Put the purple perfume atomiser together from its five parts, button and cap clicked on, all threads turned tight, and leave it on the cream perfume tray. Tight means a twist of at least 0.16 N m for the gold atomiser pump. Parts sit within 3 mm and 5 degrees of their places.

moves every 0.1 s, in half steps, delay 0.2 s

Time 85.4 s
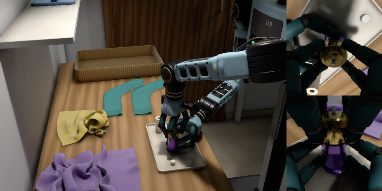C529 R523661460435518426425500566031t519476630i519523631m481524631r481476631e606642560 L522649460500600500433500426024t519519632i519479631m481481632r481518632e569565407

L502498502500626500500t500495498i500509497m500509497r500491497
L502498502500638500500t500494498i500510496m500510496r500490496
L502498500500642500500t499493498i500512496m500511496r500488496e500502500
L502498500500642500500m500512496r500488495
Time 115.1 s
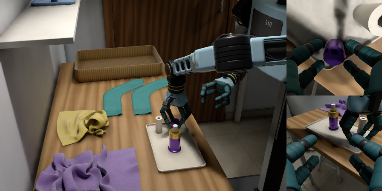C529 R562646506436521426425500566048t519467631i519532631m481533631r481467631e645616603 L527662494500600500415500552031t518524631i519476631m481476631r481523631e557571433

L502500498t500495500i500505500m500505500r500496500
hold
L502502498t500495500r500496500
Lt500495500i500504500m500505500r500496500
Lt500495500i500504500m500505500r500496500
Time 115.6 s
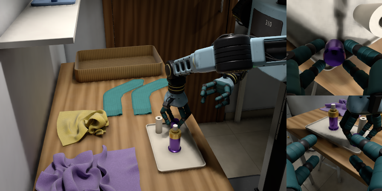C529 R562646506436521426425500566048t519467631i519532631m481533631r481467631e645616603 L527662493500600500415500552023t518519631i519480631m481480631r481520631e557571433

Lt500495500i500504500r500496500
Lt500495500i500504500m500505500r500496500
Lt500501500i500504500m500499500r500496500
Li500500501m500499500r500496500
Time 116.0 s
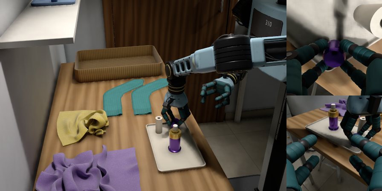C529 R562646506436521426425500566048t519467631i519532631m481533631r481467631e645616603 L527662493500600500415500552015t518515631i519484631m481484631r481516631e557571433

Lt500496499i500504499m500505498r500497499
Lt500492497i500509496m500511496r500492496
L502496500t500491497i500511495m500513495r500490495
L502482498m500511496
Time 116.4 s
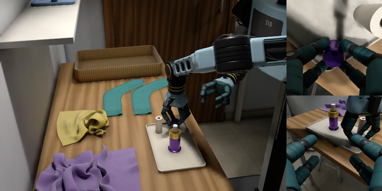C529 R562646506436521426425500566048t519467631i519532631m481533631r481467631e645616603 L527662493500600500415500552012t518513631i519485631m481485631r481514631e557571433

L502462496r500491497
L500434488i500510496
L499412478
L496398456t500493498m500511496r500490496
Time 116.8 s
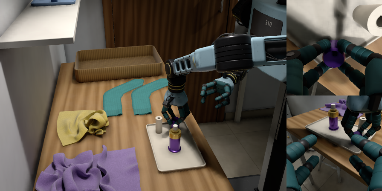C529 R562646506436521426425500566048t519467631i519532631m481533631r481467631e645616603 L527659493500600500415500552008t519512630i519487630m481487630r481513630e557568431

L495398432i500511496
L492410408
L490428390t499493497
L487450382e551476422
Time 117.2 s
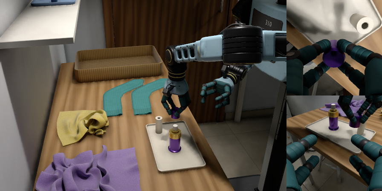C529 R562646506436521426424500566048t519467631i519532631m481533631r481467631e645616603 L526643486499600500415499552008t519511631i519487630m481487630r481513630e562560421

L490468386
L492486406
L495498430
L496504458
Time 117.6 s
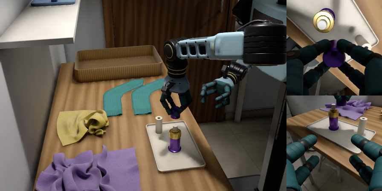C529 R562646506436521426424500566048t519467631i519532631m481533631r481467631e645616603 L524634467499600501415499552007t519511630i519487630m481487630r481512630e570557409

hold
hold
hold
hold
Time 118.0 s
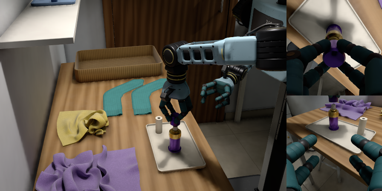C529 R562646506436521426425500566048t519467631i519532631m481533631r481467631e645616603 L523635460500600500415500552007t519511630i519487630m481487630r481512630e572558406

L504508504
L504520506
L504532506
L504538504
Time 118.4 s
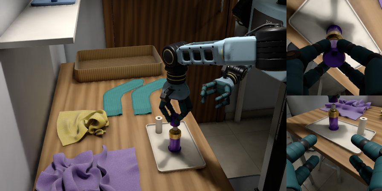C529 R562646506436521426425500566048t519467631i519532631m481533631r481467631e645616603 L523635460500600500415500552007t519511630i519487630m481487630r481512630e572558406

L502538502
L502534500
L502528500
L502522500
